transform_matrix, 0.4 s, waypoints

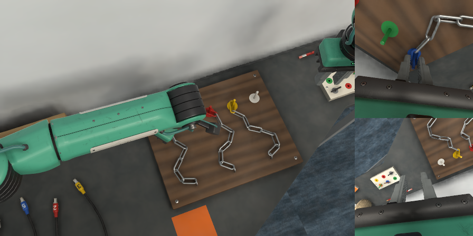R 646 -495 203, 1 0 -100, 1 100 0, 28. L 624 -136 25, 15 25 -96, -84 54 0, 15. Camera 327 -156 848, 36 -2 -93, -6 -100 0
right matrix: -1.000 0.009 0.007 0.646 0.009 1.000 0.003 -0.495 -0.007 0.003 -1.000 0.203; gripper: 0.028
left matrix: -0.516 -0.843 0.152 0.624 -0.806 0.538 0.246 -0.136 -0.289 0.004 -0.957 0.025; gripper: 0.015

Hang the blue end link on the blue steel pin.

right matrix: -1.000 0.009 0.007 0.646 0.009 1.000 0.004 -0.495 -0.007 0.004 -1.000 0.202
left matrix: -0.532 -0.843 0.077 0.626 -0.834 0.538 0.126 -0.136 -0.147 0.003 -0.989 0.017; gripper: 0.011
